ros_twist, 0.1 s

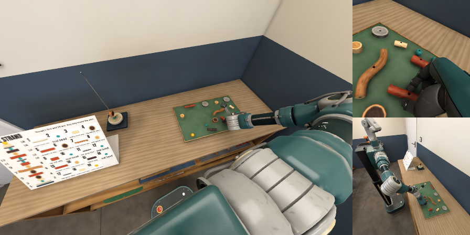R 351 -535 28, 37 2 -93, 4 -100 0, 5, tips 15 33 124, 16 60 126, 6 44 69, -10 41 61, -21 41 55. Base. Head -28 55. Camera 115 -40 687, 51 -26 -82, -46 -89 0

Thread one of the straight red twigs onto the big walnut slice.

twist: {linear: {x: 0.036, y: 0.076, z: 0.160}, angular: {x: -0.06, y: 0.05, z: 0.26}}
gripper: {position: 0.000}
thumb: {thumb_x: 0.000, thumb_y: 0.000, thumb_z: 0.000}
index: {index_x: 0.000, index_y: 0.000, index_z: 0.000}
middle: {middle_x: 0.000, middle_y: 0.000, middle_z: 0.000}
ring: {ring_x: 0.000, ring_y: 0.000, ring_z: 0.000}
little: {little_x: 0.000, little_y: 0.000, little_z: 0.000}
cmd_vel: {linear: {x: 0.000, y: 0.000}, angular: {z: 0.00}}
head: {pan: 0.00, tilt: 0.00}
